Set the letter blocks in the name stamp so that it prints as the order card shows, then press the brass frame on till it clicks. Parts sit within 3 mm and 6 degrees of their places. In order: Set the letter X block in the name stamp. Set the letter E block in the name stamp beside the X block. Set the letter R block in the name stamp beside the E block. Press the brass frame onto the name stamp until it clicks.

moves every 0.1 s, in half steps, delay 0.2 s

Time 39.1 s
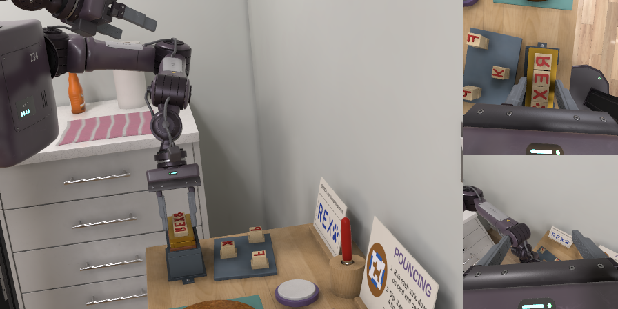C518 R450542571569548554567484428110e379542472 L457649577505594466401500486049e453574673

L497518503
L497524503
L497530503
L497536503
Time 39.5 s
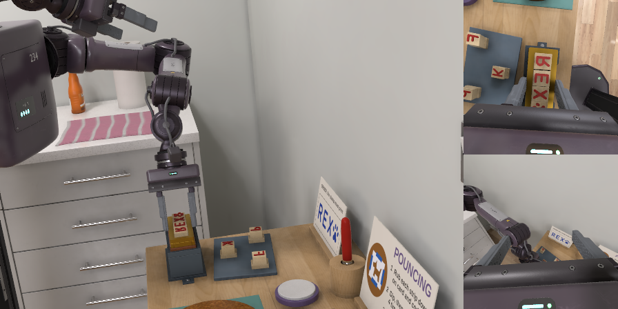C518 R450542571569548554567484428110e379543472 L457649577505594466401500486049e453574673

hold
hold
L497526503
L497518503
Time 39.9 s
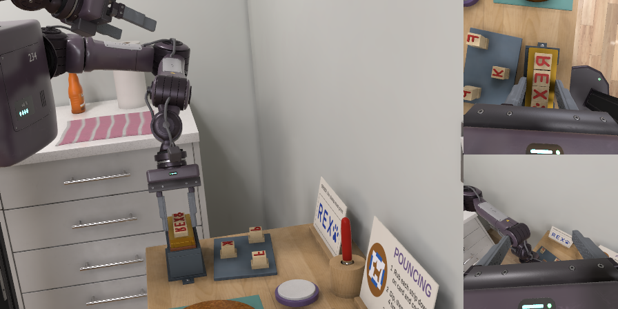C518 R450542571569548554567484428110e379543472 L457649577505594465401500486049e453575674

L497514503
hold
hold
L497506503
